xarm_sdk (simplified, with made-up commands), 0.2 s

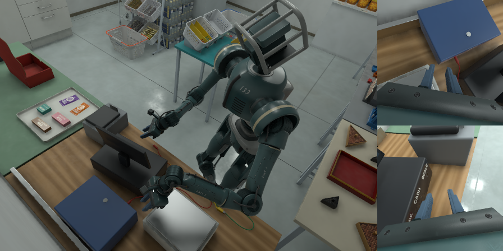R 516 -129 90, 63 -30 -71, -43 -90 0, 37. L 578 297 161, 53 0 -85, 0 -100 0, 27. Base. Camera 614 706 1080, -26 -63 -74, -95 28 10
right.set_servo_cartesian([515.5, -129.0, 90.2, -179.8, -44.4, -25.5])
right.set_gripper_position(286)
left.set_servo_cartesian([578.1, 296.6, 161.2, 179.8, -31.7, 0.0])
left.set_gripper_position(211)
base.move(0.0, 0.0, 0.0)

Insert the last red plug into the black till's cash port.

right.set_servo_cartesian([482.0, -95.1, 71.4, -180.2, -44.8, -31.0])
left.set_servo_cartesian([578.4, 296.4, 161.3, 179.8, -31.7, 0.0])
base.move(0.1, 0.0, 0.0)
